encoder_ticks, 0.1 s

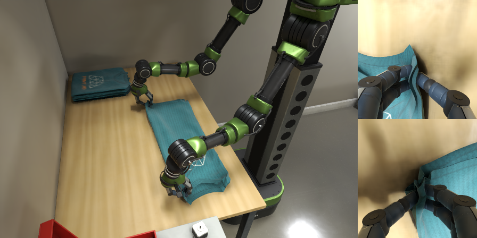R joints -4 26 75 -9 -81 -166, 619 -201 856, -32 0 -95, -93 20 31, 1, tips 0 -6 145, 12 13 147, -12 11 146. L joints 21 28 72 9 -80 158, 598 414 854, -32 0 -95, 95 -3 -32, 0, tips 0 4 146, 12 -13 147, -12 -13 146. Torso joints 639. Base. Camera 778 963 1716, -22 -74 -64, -96 28 1
2006,2345,2905,1945,1128,159,1,0,-6,145,12,13,147,-12,11,146,2283,2367,2868,2148,1135,3844,0,0,4,146,12,-13,147,-12,-13,146,639,0,0,2048

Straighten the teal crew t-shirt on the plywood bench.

2005,2356,2876,1942,1143,161,0,0,26,123,12,-15,133,-12,-15,133,2279,2377,2842,2144,1149,3845,0,0,-30,121,12,14,133,-12,14,133,639,0,0,2048
